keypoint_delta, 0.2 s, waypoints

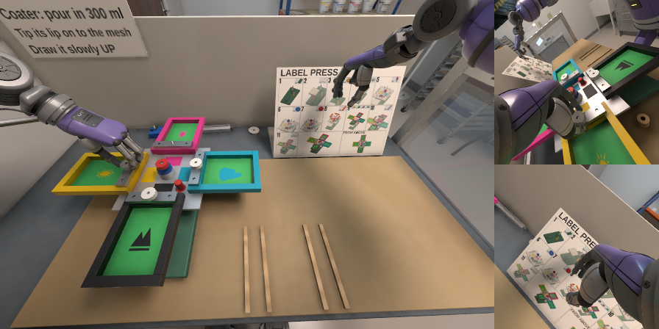R 281 237 454, 0 100 0, -29 0 96, 39, tips 15 20 124, 24 73 125, 6 74 125, -10 40 66. L -305 312 271, 0 100 -1, -100 0 -1, 21, tips 16 -29 124, 24 -66 126, 6 -65 125, -10 -43 56. Base. Head -2 50. Camera 465, 0 76 65, 100 0 0

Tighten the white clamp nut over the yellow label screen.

R500499500501500496499500505t500499500i500500500m500500500r500500500 L501500501518500512481500487t499477492i497514496m500512495r500500500 B500500500 E500500
